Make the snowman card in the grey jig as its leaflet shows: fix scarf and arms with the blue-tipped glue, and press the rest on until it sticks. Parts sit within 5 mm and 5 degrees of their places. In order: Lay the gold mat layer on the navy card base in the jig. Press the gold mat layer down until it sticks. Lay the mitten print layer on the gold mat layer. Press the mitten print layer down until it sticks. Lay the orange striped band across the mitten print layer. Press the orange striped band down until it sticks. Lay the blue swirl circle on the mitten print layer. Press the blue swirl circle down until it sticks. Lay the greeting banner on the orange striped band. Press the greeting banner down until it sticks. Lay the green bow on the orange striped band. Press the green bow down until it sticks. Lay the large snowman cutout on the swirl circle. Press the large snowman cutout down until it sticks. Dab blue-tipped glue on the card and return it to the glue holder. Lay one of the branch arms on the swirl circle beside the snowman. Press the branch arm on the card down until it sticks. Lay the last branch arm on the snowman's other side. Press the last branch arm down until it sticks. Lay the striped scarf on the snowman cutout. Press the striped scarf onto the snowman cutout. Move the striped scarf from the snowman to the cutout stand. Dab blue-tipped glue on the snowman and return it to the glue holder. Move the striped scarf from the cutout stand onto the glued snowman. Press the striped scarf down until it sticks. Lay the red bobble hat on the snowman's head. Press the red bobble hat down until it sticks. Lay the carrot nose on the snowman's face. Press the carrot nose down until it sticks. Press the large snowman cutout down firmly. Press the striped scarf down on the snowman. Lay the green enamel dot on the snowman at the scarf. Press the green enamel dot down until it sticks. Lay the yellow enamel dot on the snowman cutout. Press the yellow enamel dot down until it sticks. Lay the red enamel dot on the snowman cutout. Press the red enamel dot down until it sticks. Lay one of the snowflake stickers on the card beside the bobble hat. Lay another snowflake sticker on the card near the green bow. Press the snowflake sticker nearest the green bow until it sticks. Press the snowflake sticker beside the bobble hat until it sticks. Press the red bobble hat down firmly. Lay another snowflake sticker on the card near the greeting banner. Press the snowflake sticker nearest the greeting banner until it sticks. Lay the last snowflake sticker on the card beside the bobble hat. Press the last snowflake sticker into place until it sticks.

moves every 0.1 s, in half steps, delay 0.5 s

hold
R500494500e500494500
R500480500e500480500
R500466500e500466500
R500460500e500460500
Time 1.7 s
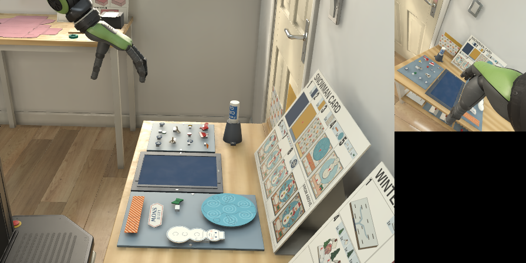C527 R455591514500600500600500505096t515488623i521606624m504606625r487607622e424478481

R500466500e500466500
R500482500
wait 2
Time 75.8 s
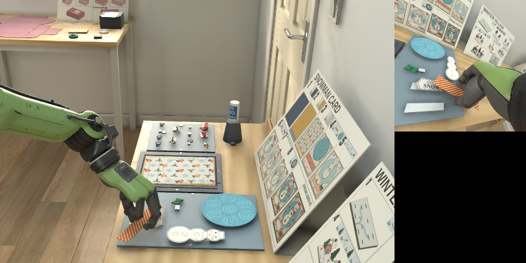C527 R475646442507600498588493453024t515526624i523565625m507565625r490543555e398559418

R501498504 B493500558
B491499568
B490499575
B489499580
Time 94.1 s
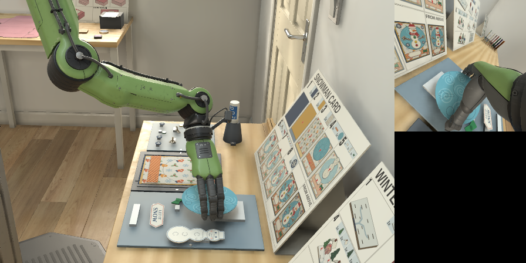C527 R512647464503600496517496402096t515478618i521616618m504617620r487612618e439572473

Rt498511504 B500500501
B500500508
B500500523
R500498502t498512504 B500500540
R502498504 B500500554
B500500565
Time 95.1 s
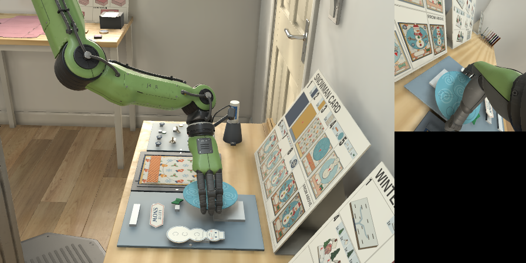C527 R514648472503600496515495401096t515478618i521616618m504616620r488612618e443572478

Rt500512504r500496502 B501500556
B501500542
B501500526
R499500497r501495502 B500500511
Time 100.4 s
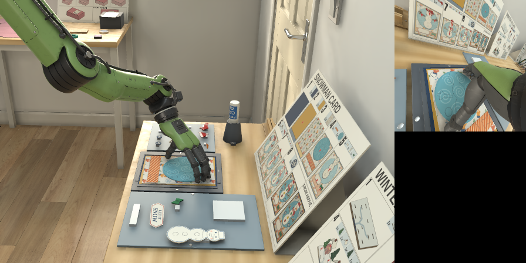C527 R498654510500600499571499429096t515472615i521620615m504621617r487616617e437574477

R471496531505500504500
R467498532503500505500
R466498534503500505500
R467498535503502505500
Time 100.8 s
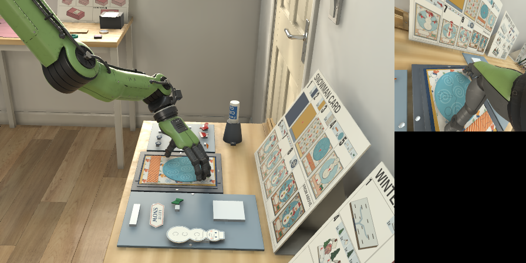C527 R498653510501600499571498429096t515473614i521621615m504621616r487622612e437574476

R468498534503502505500
R471498530503500505500
R482498518
R491500508502500501500
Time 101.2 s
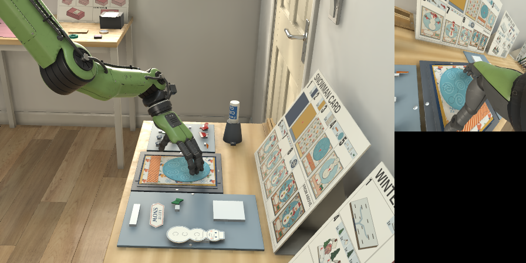C527 R492652516499600501571501429096t515473614i521621615m504621616r487622612e435575476

hold
hold
R500510500
R500518500500500503500
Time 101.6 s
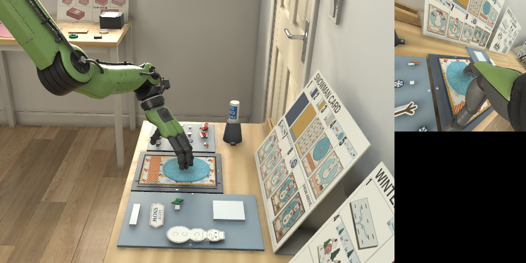C527 R486651522495600503570506429096t515473614i521621615m504621616r487622612e433577479

R500518500
R500514500502500501500
R499516502
Rm500501501
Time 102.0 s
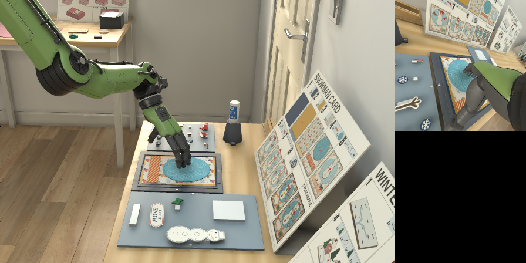C527 R485651523495600504570507429096t515473614i521621615m504621616r487622612e432577479

R499516502
Rm500502501
Rm500503501
hold
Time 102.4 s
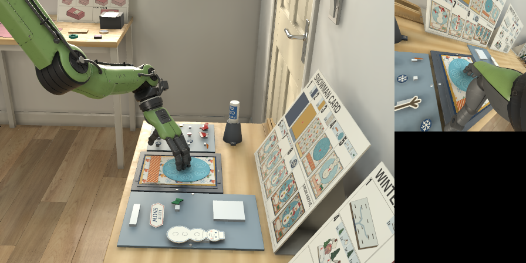C527 R485653523494600504570507429096t515473614i521621615m504621615r487622612e432577480

hold
hold
hold
R496500507503500500500m499502501
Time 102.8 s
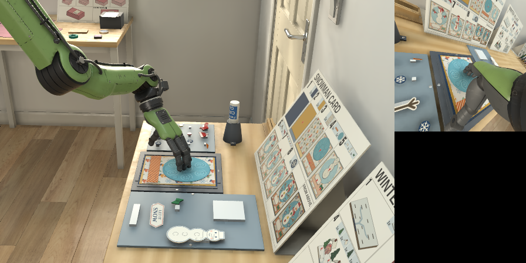C527 R485653523494600504570507429096t515473614i521621615m504620615r487622612e432577480

R495484506503498497500
R495470509504496495500m499500500
R495466506501498496500m500498499
R496476505
hold
R502502501500498500500
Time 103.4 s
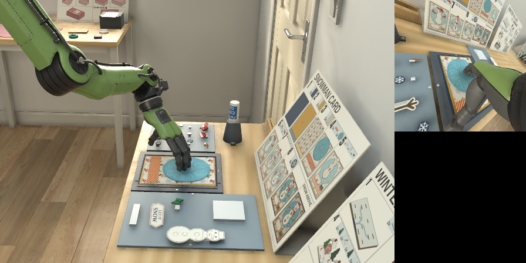C527 R485652522495600504570506429096t515473614i521621615m504623616r487622612e432577479

R502502501
hold
hold
Rt500502502i499498502m500493502r500498501
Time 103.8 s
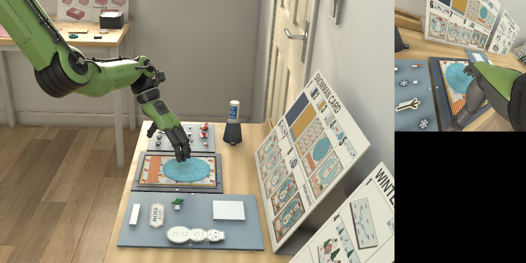C527 R484646523498600505571505430096t515472614i521621615m504621616r487622612e433576476

Rt503506504i497493505m500463502r500480505
Rt499511507i495488507m501434483r501437495
Rt501513507i495487507m502436462r502426469
Rt501510505m503462460r502446451
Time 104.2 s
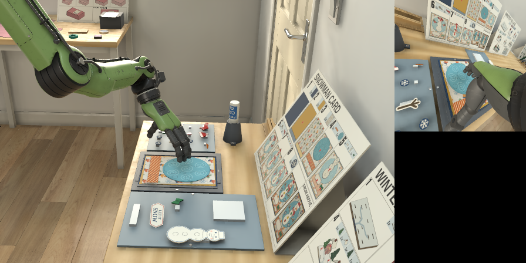C527 R485646523498600505572505431096t515472614i521621615m504621616r487622612e433576476

Rr502480462
Rt499502501r501496485
Rm500499497r501499494
hold
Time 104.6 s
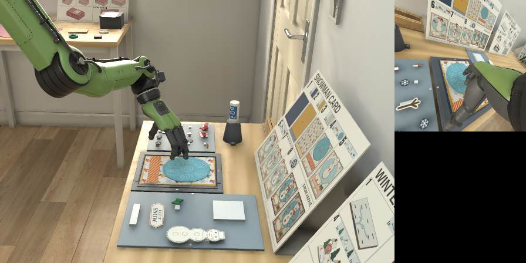C527 R485647523498600505572505431095t515480619i517612620m504567609r488576614e433576476

R501500498500498500500t500511502i500489502r500500497
R507498492501488498500t500512502i500482502m500500499
R513498488500478497500t500512501
R517496483498468496500t500510500i500489500
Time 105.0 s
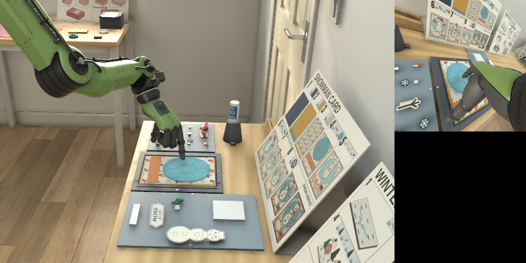C527 R485647523498600505572505431072t516487623i515606624m507544576r490540569e433576476

R520498483498462496500t500509500i500489500
R521498481495460496500t500510500i500489500
R520498483495462496500t500510500i500495500
R520498483495462496500t500509500i500495500
